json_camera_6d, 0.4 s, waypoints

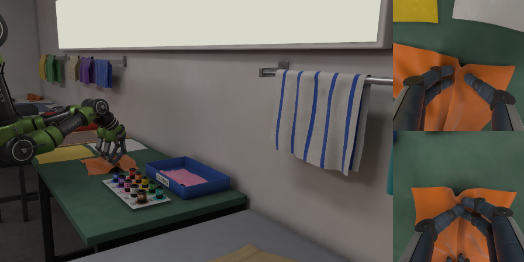R -334 123 1516, -1 98 21, -85 10 -52, 0, tips 0 1 143, 12 13 145, -12 8 146. L -407 111 1686, 0 98 21, 85 -11 51, 17, tips 0 18 146, 12 -16 147, -12 -17 147. Base. Camera 487, 0 -98 -21
{"right": {"position": [-0.334, 0.123, 1.516], "rotation": [0.526, 0.182, -0.831, -0.850, 0.104, -0.516], "gripper": 0.000, "thumb": [0.000, 0.001, 0.143], "index": [0.012, 0.013, 0.145], "middle": [-0.012, 0.008, 0.146]}, "left": {"position": [-0.407, 0.111, 1.686], "rotation": [-0.523, -0.183, 0.832, 0.852, -0.111, 0.512], "gripper": 0.017, "thumb": [0.000, 0.018, 0.146], "index": [0.012, -0.016, 0.147], "middle": [-0.012, -0.017, 0.147]}, "base": [0.000, 0.000, 0.000]}

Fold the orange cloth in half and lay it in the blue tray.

{"right": {"position": [-0.336, 0.124, 1.515], "rotation": [0.526, 0.182, -0.831, -0.850, 0.104, -0.516], "gripper": 0.003, "thumb": [0.000, -0.010, 0.145], "index": [0.012, 0.018, 0.146], "middle": [-0.012, 0.014, 0.146]}, "left": {"position": [-0.408, 0.113, 1.686], "rotation": [-0.524, -0.183, 0.832, 0.852, -0.111, 0.512], "gripper": 0.006, "thumb": [0.000, 0.012, 0.146], "index": [0.012, -0.011, 0.147], "middle": [-0.012, -0.012, 0.147]}, "base": [0.000, 0.000, 0.000]}
